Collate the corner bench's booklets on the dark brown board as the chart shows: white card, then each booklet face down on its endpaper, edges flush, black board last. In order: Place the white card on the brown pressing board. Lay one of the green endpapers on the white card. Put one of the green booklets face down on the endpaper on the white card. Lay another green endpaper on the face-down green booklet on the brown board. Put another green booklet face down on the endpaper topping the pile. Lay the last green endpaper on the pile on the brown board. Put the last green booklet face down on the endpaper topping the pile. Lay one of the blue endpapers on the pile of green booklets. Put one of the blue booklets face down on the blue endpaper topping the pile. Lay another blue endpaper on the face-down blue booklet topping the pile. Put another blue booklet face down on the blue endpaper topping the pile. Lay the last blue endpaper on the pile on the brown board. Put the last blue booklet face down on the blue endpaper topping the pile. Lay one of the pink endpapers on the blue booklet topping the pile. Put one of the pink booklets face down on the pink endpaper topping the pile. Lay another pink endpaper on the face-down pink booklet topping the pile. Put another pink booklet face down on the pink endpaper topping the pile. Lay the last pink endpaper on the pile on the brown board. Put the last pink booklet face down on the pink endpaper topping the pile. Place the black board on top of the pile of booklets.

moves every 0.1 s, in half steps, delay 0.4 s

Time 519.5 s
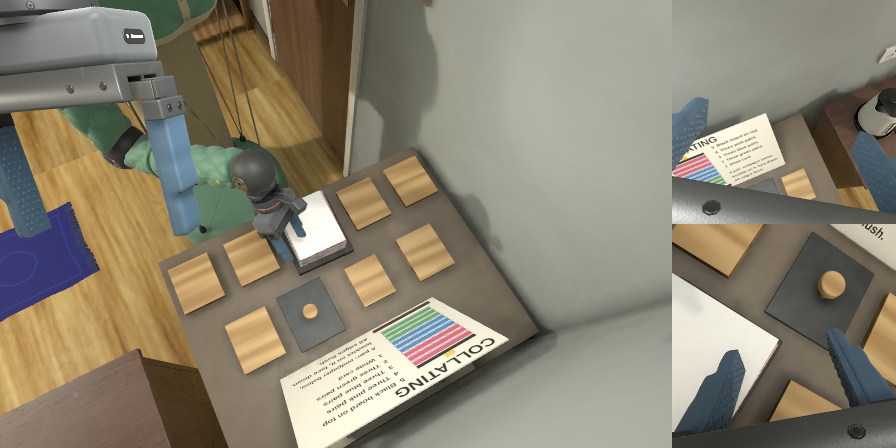C568 R483729324533586460456477413063e372739407 L463566278511569428402521506110e536539414

R497508486504508500500e511496477
hold
hold
hold
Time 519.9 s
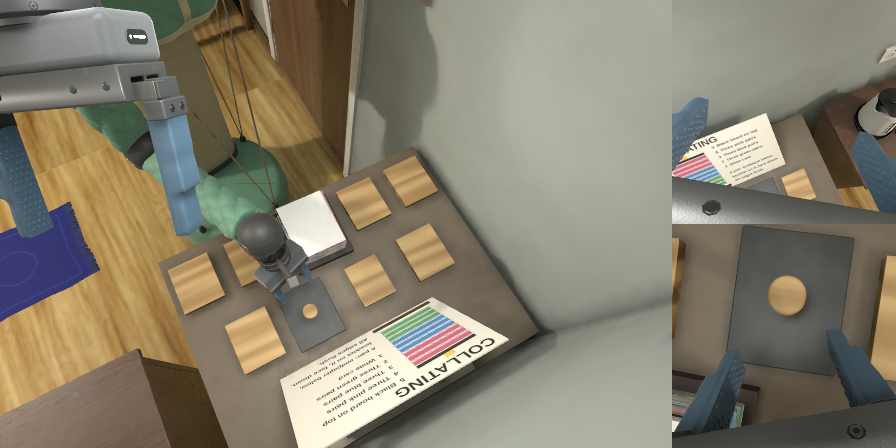C568 R484743307528592471431498428063e380737402 L463566278511569428402521506110e536539414

hold
R502498500
hold
hold
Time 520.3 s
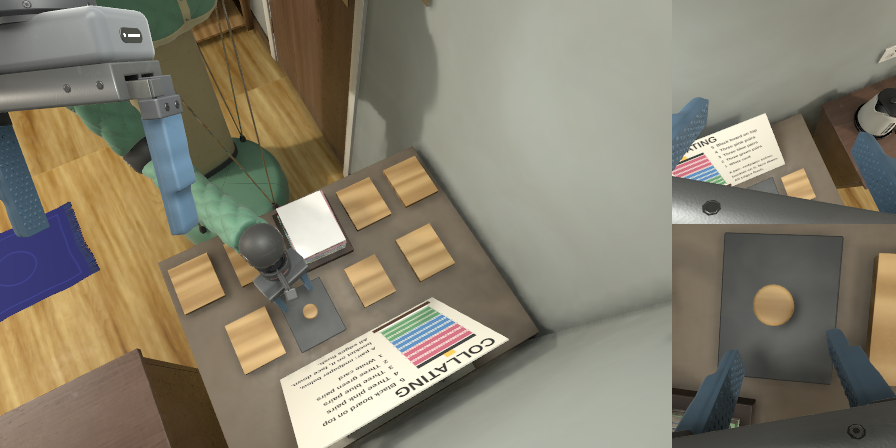C568 R484744305527592472428500430063e381737400 L463565278511569428403521506110e536539414

hold
R521512483
R540528465500500498500
R538536466
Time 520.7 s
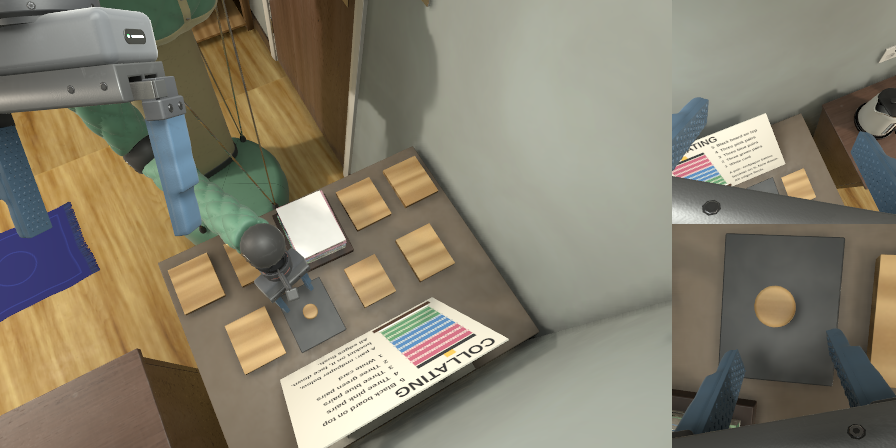C568 R484744305527592472428500430063e381737400 L463566277511569428402521506110e536539414

R521534479
R511528487
R506522494
R502510498
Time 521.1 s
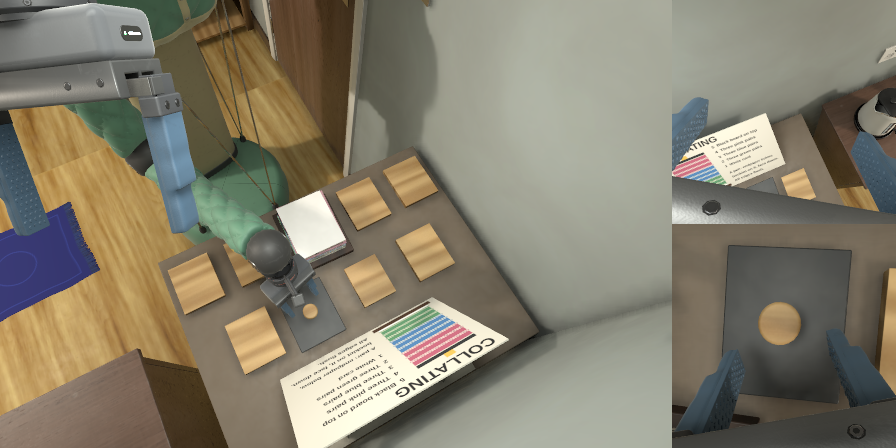C568 R489748300527592472428500430063e385736396 L463565278511569428403521506110e536539414

hold
hold
hold
R500498502500500500460
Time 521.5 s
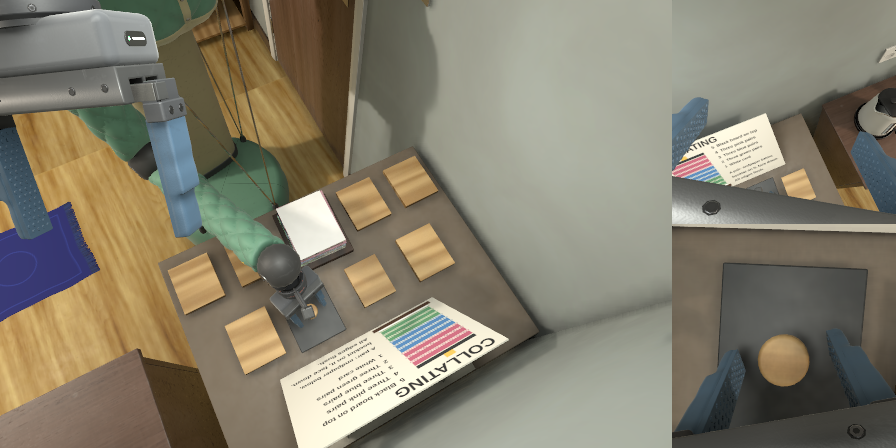C568 R492754297527592472428500430063e385736395 L463566277511569428402521506110e536539414

R498498502500500500460
R498498502500500500460
R498496502500500500460
R498496502500500500490
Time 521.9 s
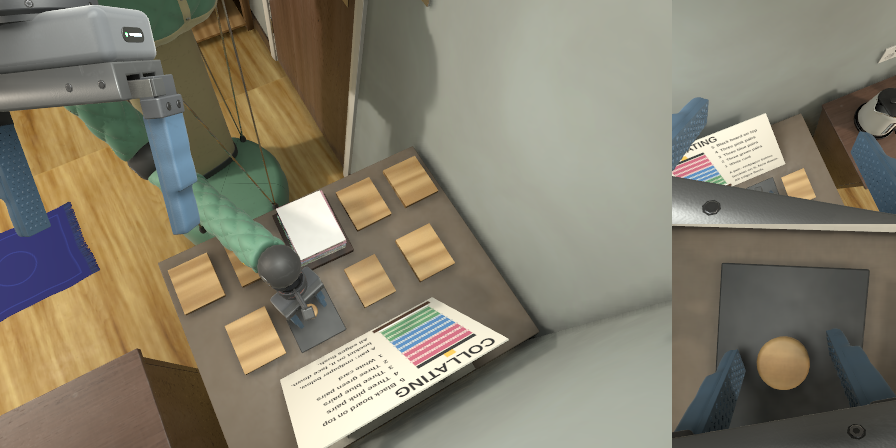C568 R492754297527592472428500430063e385735395 L463566278511569428403521506110e536539414

R500496502500500500490
R500496502500500500490
hold
hold
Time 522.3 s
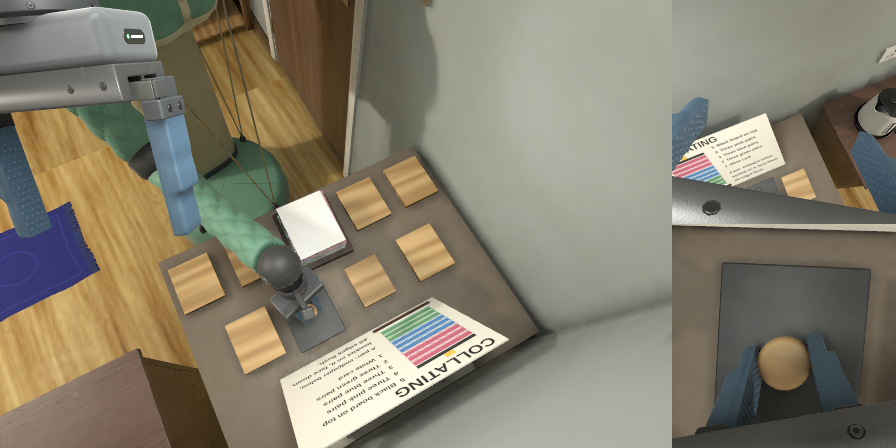C568 R492754297527592472428500430034e385736395 L463566278511569428403521506110e536539414

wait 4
R498496502
hold
hold
hold
R496474502
R494450502
R496430504
R496426506
R494426506
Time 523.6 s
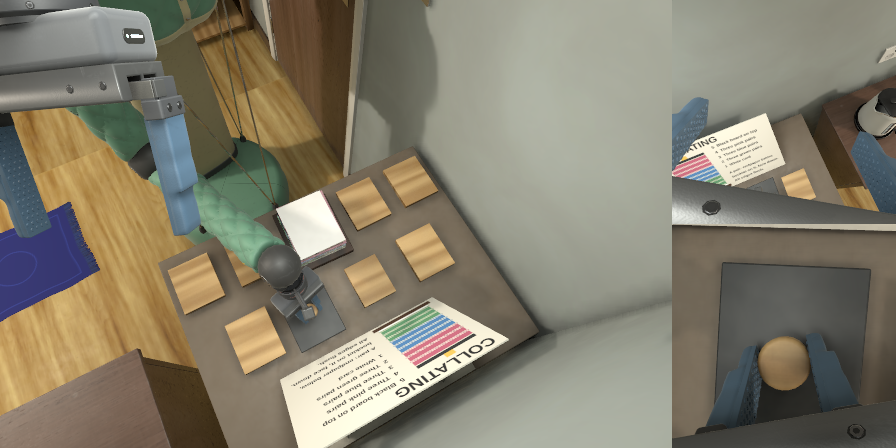C568 R492754297527592472428500430034e385736395 L463566278511569428403521506110e536539414

R493428508
R491434521500502500500
R488440533
R483452547500502500500e498502506
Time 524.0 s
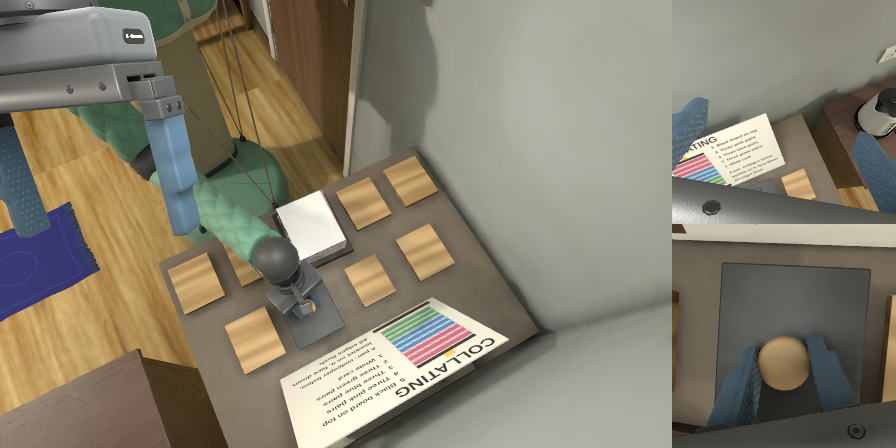C568 R491742298527592472428500430034e387735394 L463566278511569428403521506110e536539414

R482464559500504500500e474506494
R487480575e468510506
R493494589
R503502610500502500500
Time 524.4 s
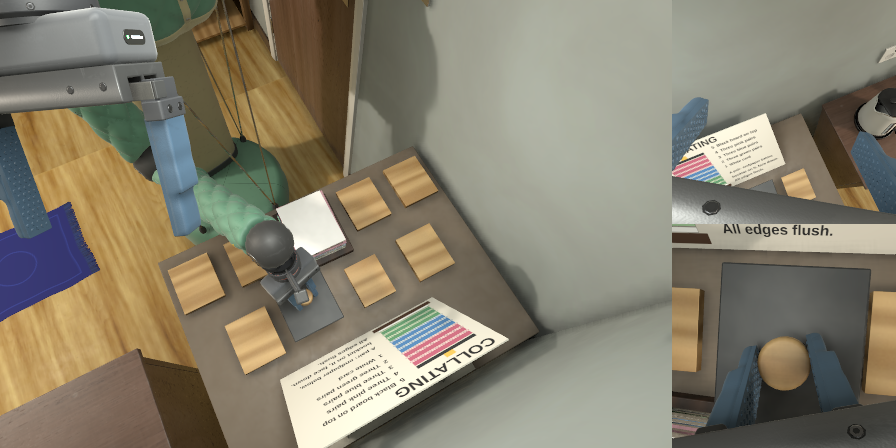C568 R489729302527592472428500431034e390734394 L463566278511569428402521506110e536539414

R510502626e483508557
R516502627e477506542
R515506615e478504527
R514510591e488502527
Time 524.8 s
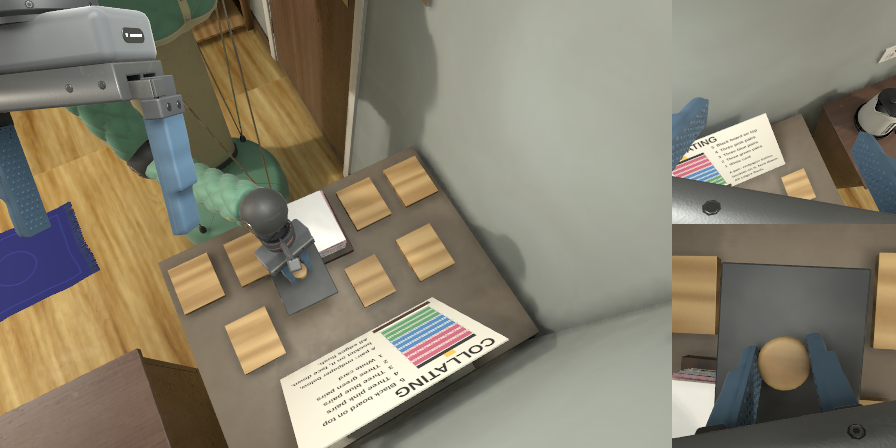C568 R487725319527592471426500433034e382737403 L463566278511569428403521506110e536539414

R508514562e495502522
R504520532e497500514
R501528510
R498526502
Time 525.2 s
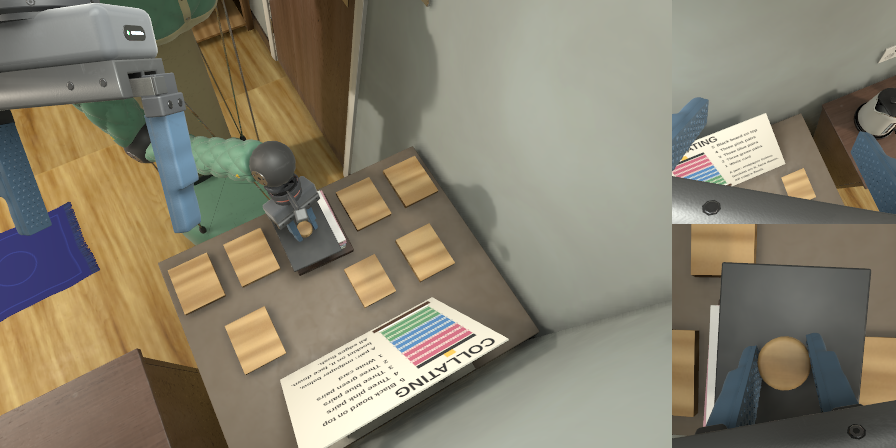C568 R489726344526592470426500433034e377739411 L463565278511569428402521506110e536539414

R496518502500502500500
R496506502
R498502502500500500500
hold
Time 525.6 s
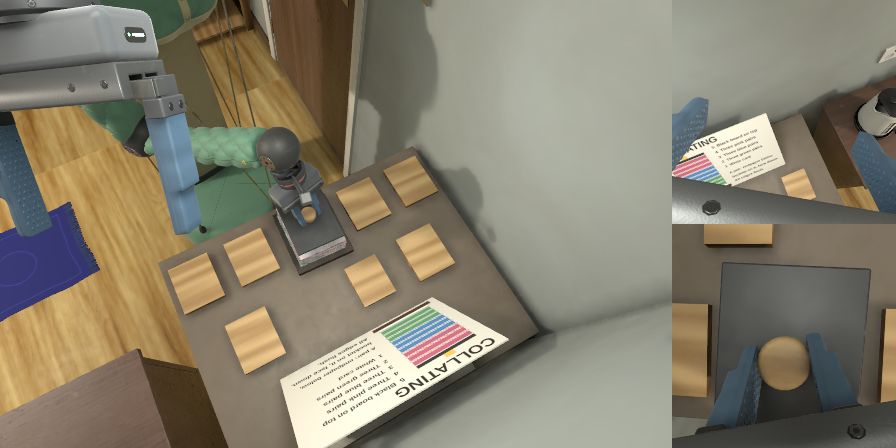C568 R491731350526592471426500433034e374739415 L463566278511569428402521506110e536539414

hold
hold
hold
R498498500500500500529
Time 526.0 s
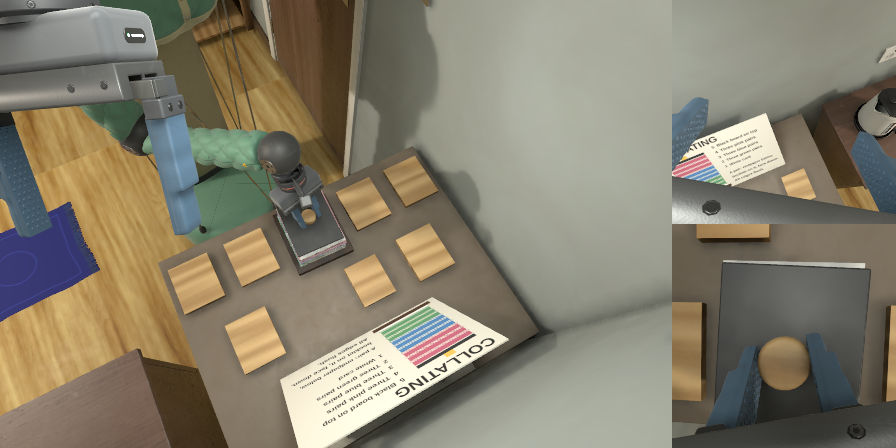C568 R490734350526592471425500434034e373739415 L463566278511569428402521506110e536539414

hold
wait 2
R498494500
R498484502496500496500
R496470504492500493500
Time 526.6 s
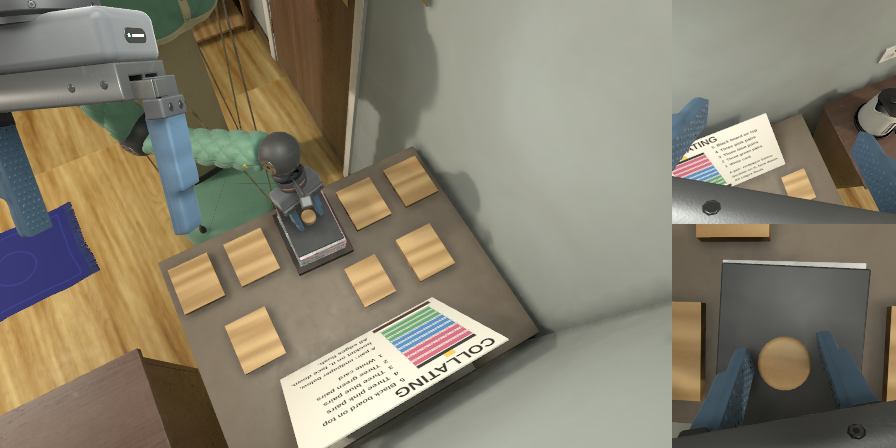C568 R490734350526592471425500434063e373739415 L463566278511569428402521506110e536539414

R494454506487500489500
R497442510485500487500
R512432527483500485500
R531428548481500485500
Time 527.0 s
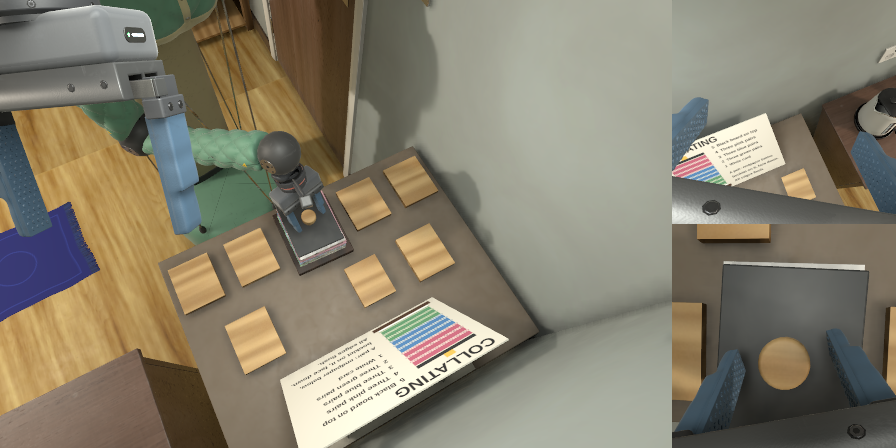C568 R490733350527592470425500434063e373739415 L463566278511569428402521506110e536539414

R544430561483500485500e523496491
R544442559485500487500e525496482
R526464538e519498487
R509486515
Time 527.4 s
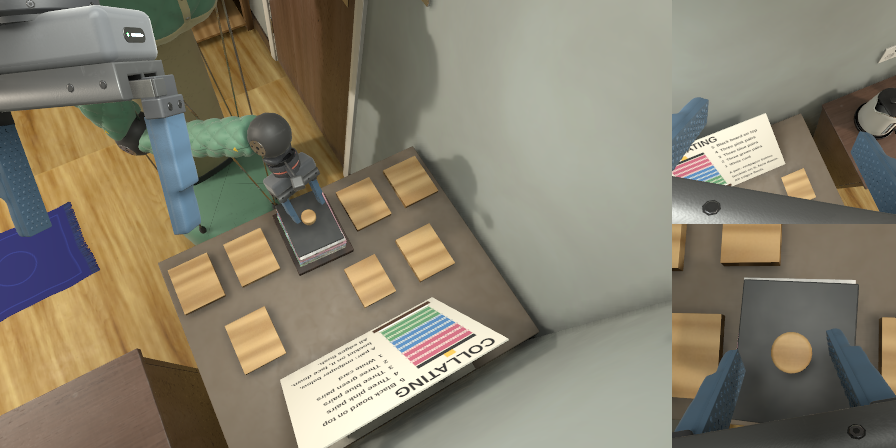C568 R492720354536584460425500433063e372739417 L463566278511569428403521506110e536539414

hold
hold
hold
hold
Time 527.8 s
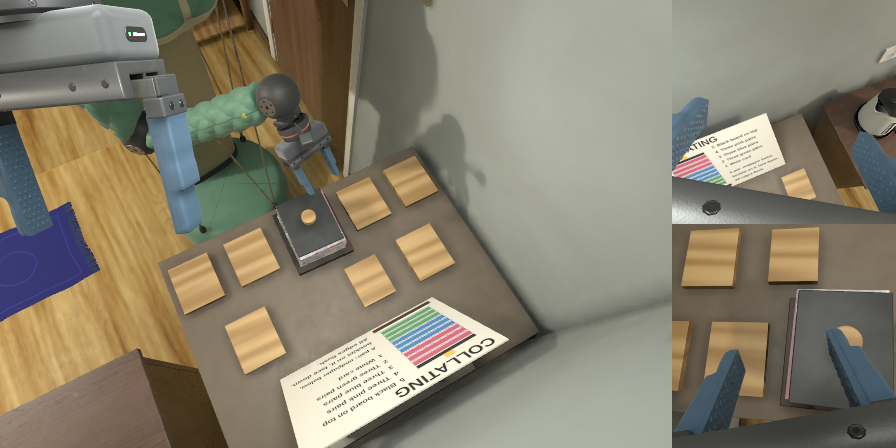C568 R499710364541578453425500434063e375739416 L463566278511569428402521506110e536539414

R496498502
R496500500
hold
hold
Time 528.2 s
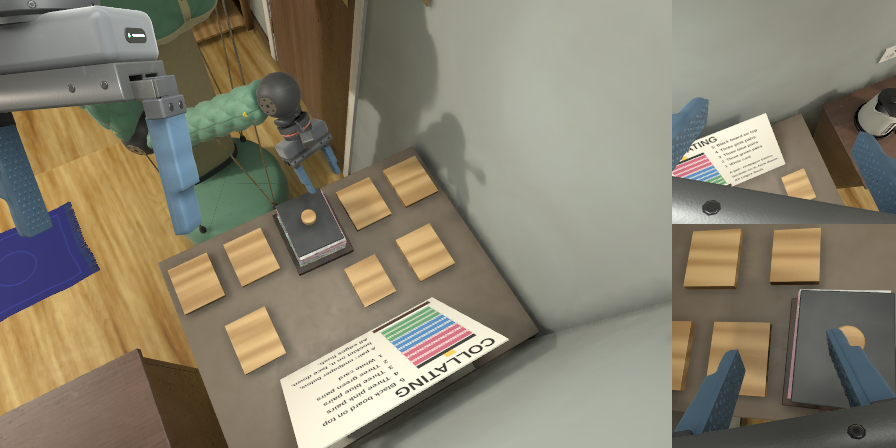C568 R499710364542578453425500434063e375739416 L463566278511569428402521506110e536539414

hold
hold
hold
hold
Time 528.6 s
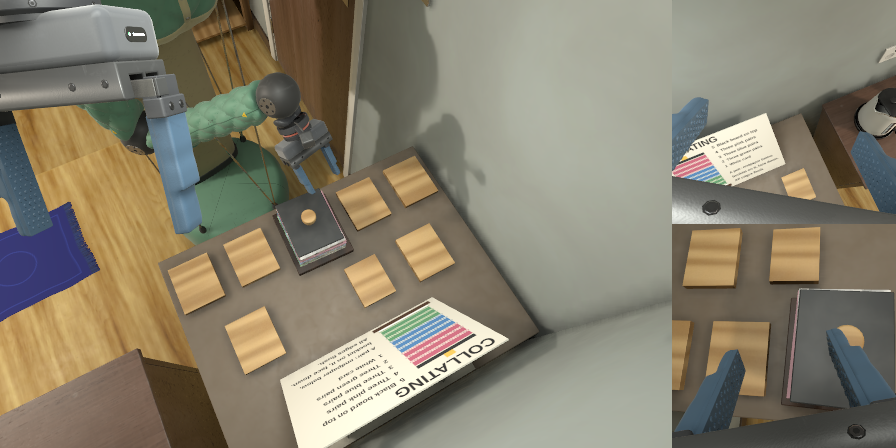C568 R499710364542578453425500434063e375739416 L463566278511569428402521506110e536539414

hold
hold
hold
hold
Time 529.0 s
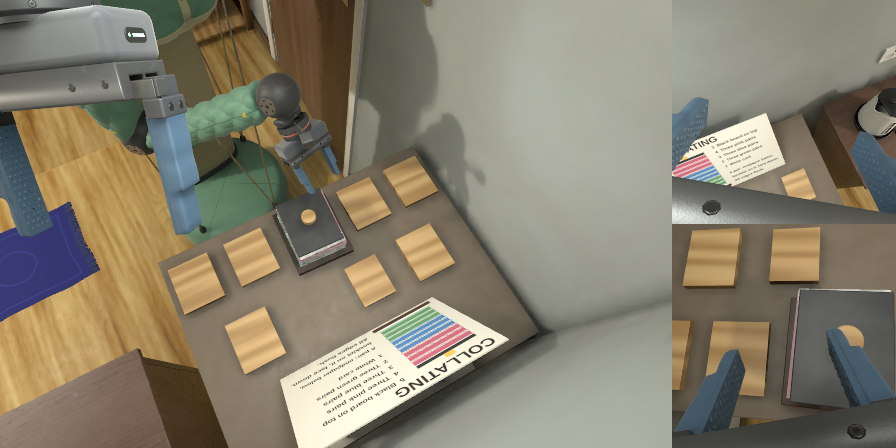C568 R499710364542578453425500434063e375739416 L463566278511569428402521506110e536539414

hold
hold
hold
hold
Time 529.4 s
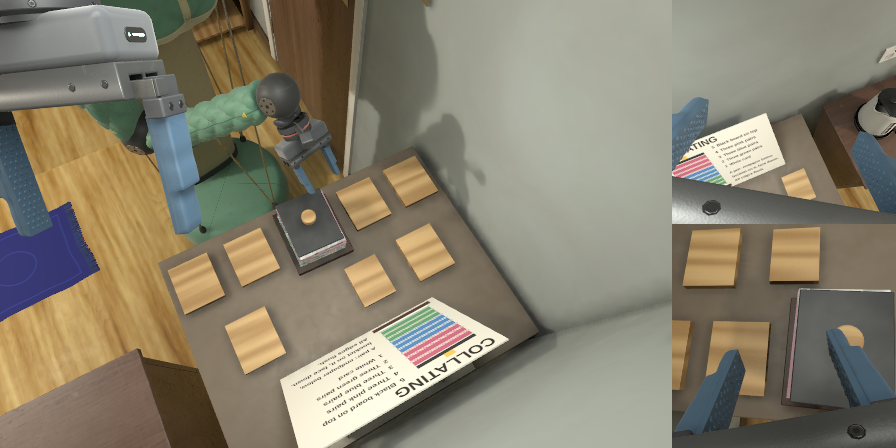C568 R499710364542578453425500434063e375739416 L463566278511569428402521506110e536539414

done
